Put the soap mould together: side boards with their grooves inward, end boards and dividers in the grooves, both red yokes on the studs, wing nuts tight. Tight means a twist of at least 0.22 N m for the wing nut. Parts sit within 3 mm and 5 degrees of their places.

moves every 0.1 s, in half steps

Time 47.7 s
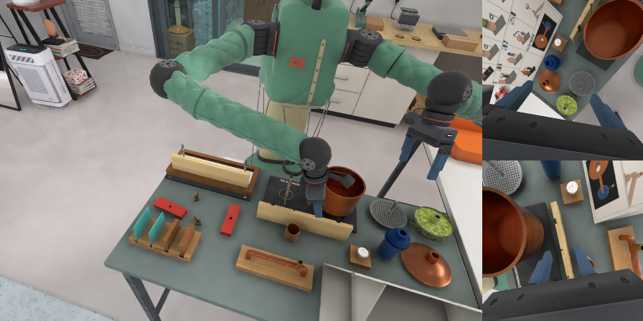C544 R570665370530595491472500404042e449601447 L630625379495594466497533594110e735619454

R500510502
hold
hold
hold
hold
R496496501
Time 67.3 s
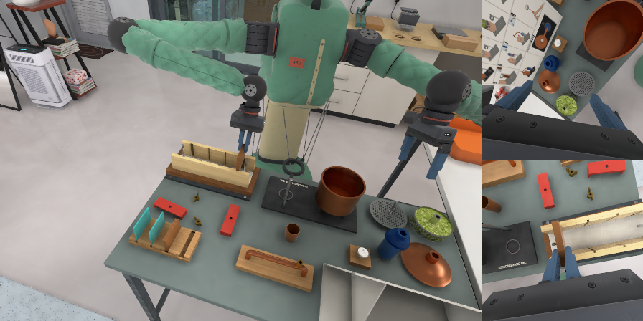C544 R511657427490594467404500528011e404587498 L629625379495594466497533594110e735619454

R502502502
hold
hold
R500510502
R500524502
R500530502
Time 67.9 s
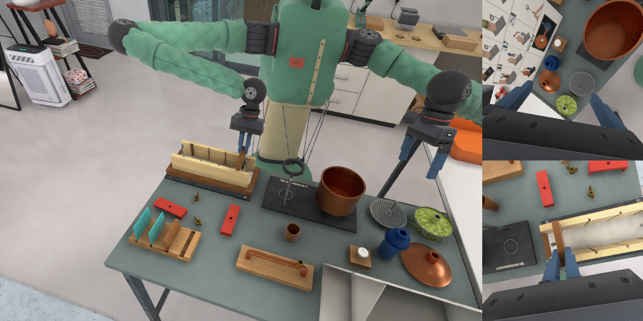C544 R511661427490594467404500528011e404588497 L629625380495594466497534594110e735619454

R500528502
R502530502e506510487
R502530502
R502528502
R500528502
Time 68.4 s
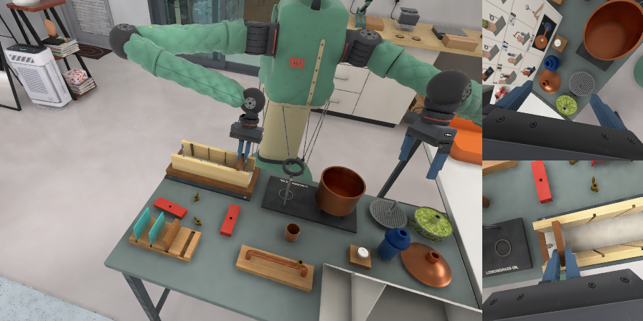C544 R511669427490594467404500528011e404592496 L629625379495594466497533594110e735620453

R500520502
R500510502
R502502502
hold
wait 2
R500500502500500500511
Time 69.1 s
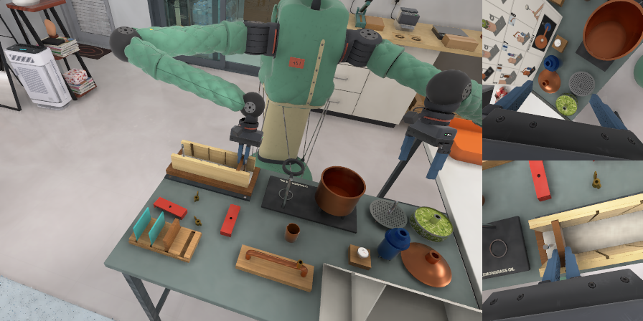C544 R511672427490594467404500528011e404593495 L629625379495594466497533594110e735620453

hold
hold
hold
hold
hold
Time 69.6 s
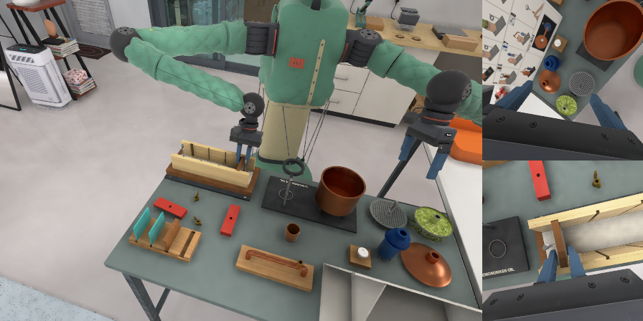C544 R511673427490594467404500528022e404594495 L629625379495594466497533594110e735620453

hold
R502468502
R500440500500500500510e502474502
R491422490e499468508
R482420477e496472511
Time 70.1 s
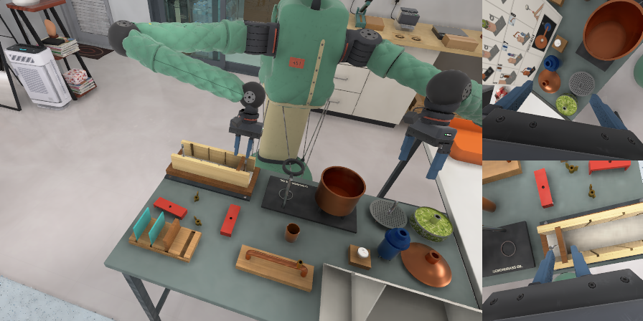C544 R510660425490594467404500528032e404589497 L629625379495594466497533594110e735620453

R465440453e496480511
R448468434e496496510
R440492423e497506504
R439506421e498508500
R439512421e504512490
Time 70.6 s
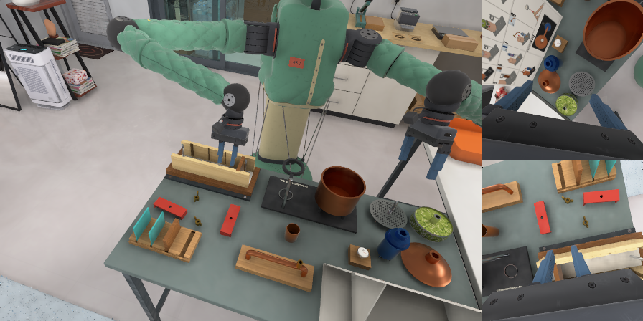C544 R495656406490594467404500528032e402587501 L629625379495594466497533594110e735620453

R439512421e504510489
R437512420498502500500e507506485
R439512421
R440512421
R439512421
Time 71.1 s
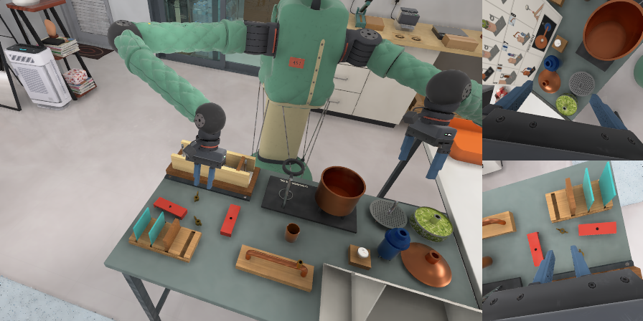C544 R478660384490594467404500529032e403589499 L629625379496594466497533594110e735619454

R437512420
R437512420e521506463
R442512423e526504456
R446512426e526510456
R460526449e520518465
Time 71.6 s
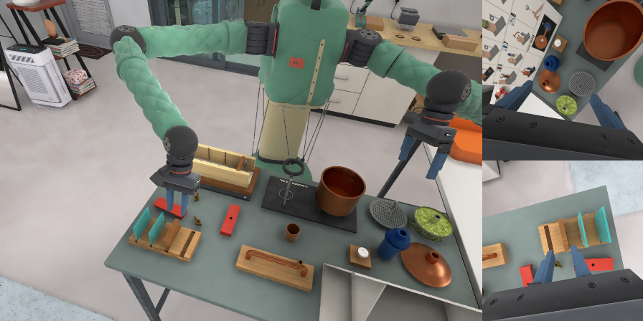C544 R461665363490594467404500529032e406591492 L629625379496594466497533594110e735619454

R480534474e517516470
R493524493e512514480
R500504500
R502496502500500500500
hold
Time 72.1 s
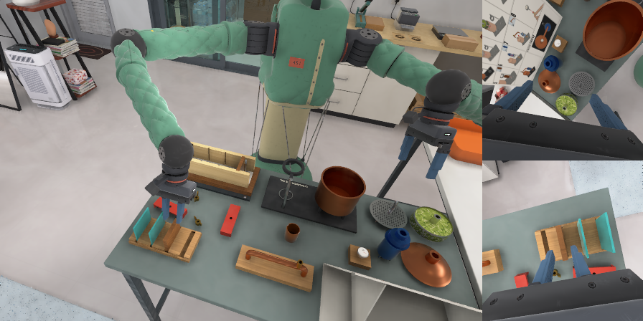C544 R460669361490594467404500529032e407593490 L629625380495594466497534594110e735619454

R502500502
R502518502
R502536502
R502544502
R502536500
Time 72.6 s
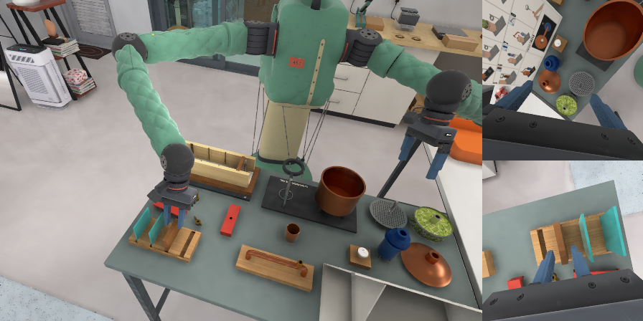C544 R460677361490594467404500529032e408596489 L629625379496594466497533594110e735619454

R502518502
R502504502
hold
R502496502500500500468
hold
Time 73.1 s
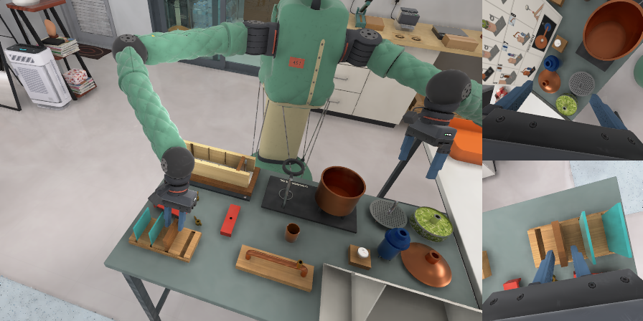C544 R460679361490594467404500529032e408597489 L629625380495594466497534594110e735619454

hold
hold
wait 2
R502468502
R503442509
R502434537e491478517
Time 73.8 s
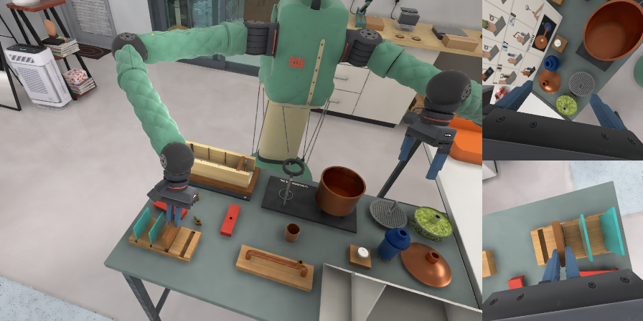C544 R460674361490594467404500529011e407595490 L629625379496594466497533594110e735619454

R500444569e477482541
R501454589e468490557
R501462600e467494563
R501468602
R503468602
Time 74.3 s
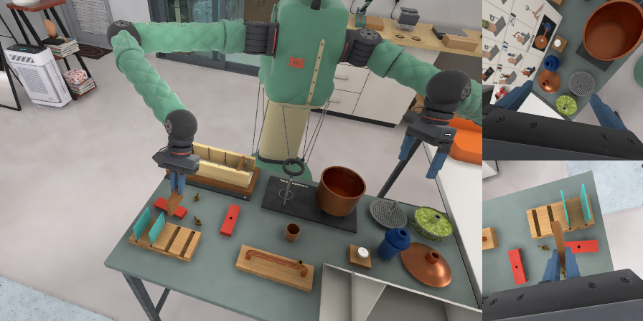C544 R460663381490594467404500529011e398592508 L629625380495594466497534594110e735619454

R503466604
R503466604
R503466604e475504573
R503466604e480506570
R503464602e482512570
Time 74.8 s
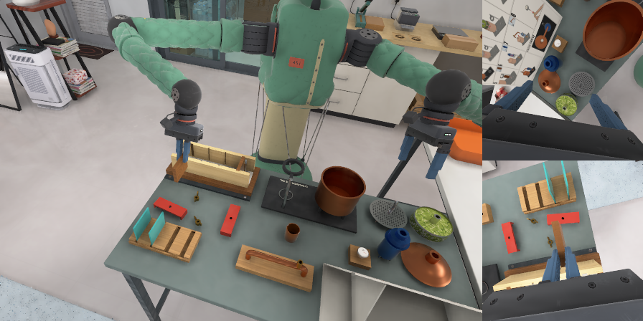C544 R461654411490594467404500529011e390594531 L629625380495594466497533594110e735619454

R503466602e484514572
R503468604e487512575
R502472598
R502490584
R502510561
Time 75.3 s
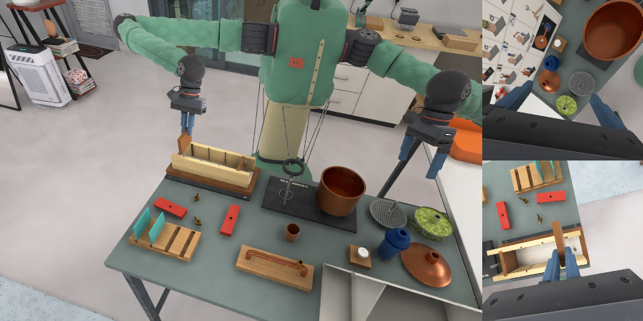C544 R461647437490594467404500529011e387599553 L629625380495594466497534594110e735620453

R504530537
R503538519
R501524506
R501506504
hold
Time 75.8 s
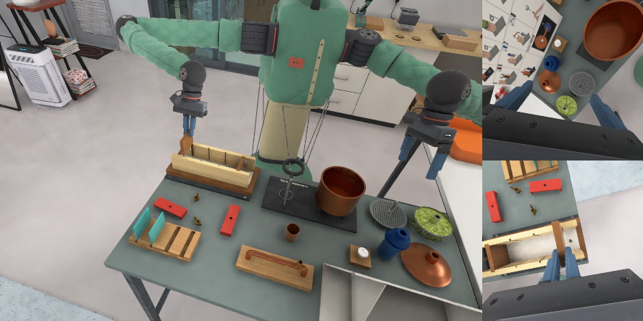C544 R461654442490594467404500529011e386602558 L629625379496594466497533594110e735620453

hold
R502500502
R502504502
R502506502
R502504502
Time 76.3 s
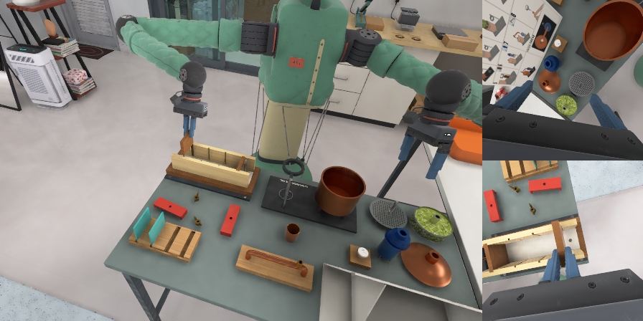C544 R461656442490594467404500529011e386602558 L629625379496594466497533594110e735620453

R502504502
R502504502
R502504502
R502504502
hold
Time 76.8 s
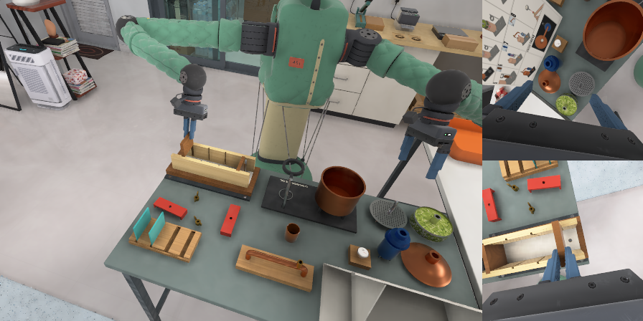C544 R461658442490594467404500529011e386602558 L629625379496594466497533594110e735620453

hold
hold
R502510502
R502524502
R502530502
R504528503500498500500
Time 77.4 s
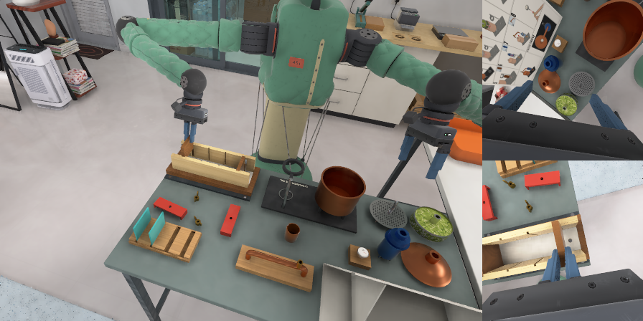C544 R461663442490594467404500529011e386603558 L629625379496594466497533594110e735620453

R502528502
R502528502
R502528500
R502526502
R502520502
